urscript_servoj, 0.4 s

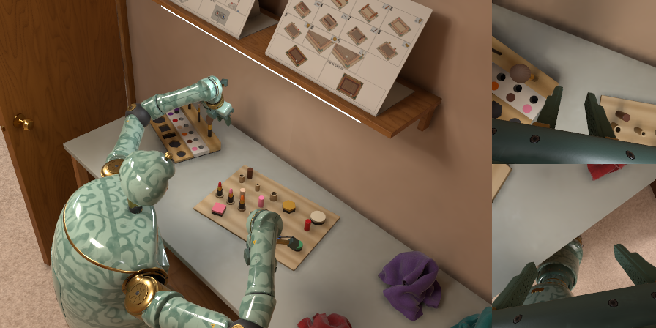R joints 136 54 -91 118 -108 129 -159, 417 -232 199, 0 0 -100, 0 -100 0, 110. L joints 108 73 -66 97 118 -127 -85, 545 496 186, 36 23 -90, 53 -85 0, 33. Torso joints 207. Base. Camera 25 -1054 1413, 28 70 -66, 94 -33 5
servoj([2.3708, 0.9469, -1.5833, 2.0638, -1.8821, 2.2478, -2.7782]) # right
rq_move(0) # right
servoj([1.8806, 1.2709, -1.1505, 1.6913, 2.0605, -2.2208, -1.4786]) # left
rq_move(178) # left
set_torso([0.207])
set_base([0.000, 0.000, 0.0000])

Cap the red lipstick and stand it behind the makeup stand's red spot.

servoj([1.8435, 1.0958, -1.1683, 1.7554, 2.0371, -2.1785, -1.4066]) # left
rq_move(171) # left
